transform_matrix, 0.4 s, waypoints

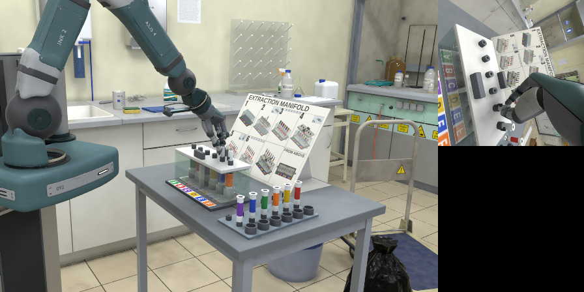R 312 440 159, 38 -1 -93, 5 100 1, 2, tips 15 33 124, 16 55 125, 7 44 66. Base. Camera 827 -632 464, -43 87 -25, 89 45 3
matrix: -0.924 0.048 0.379 0.312 0.048 0.999 -0.008 0.440 -0.379 0.011 -0.925 0.159; gripper: 0.002; thumb: 0.015 0.033 0.124; index: 0.016 0.055 0.125; middle: 0.007 0.044 0.066
base: 0.000 0.000 0.000

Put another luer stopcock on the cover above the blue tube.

matrix: -0.926 0.054 0.373 0.312 0.051 0.999 -0.018 0.440 -0.373 0.003 -0.928 0.158; gripper: 0.003; thumb: 0.015 0.031 0.124; index: 0.016 0.057 0.125
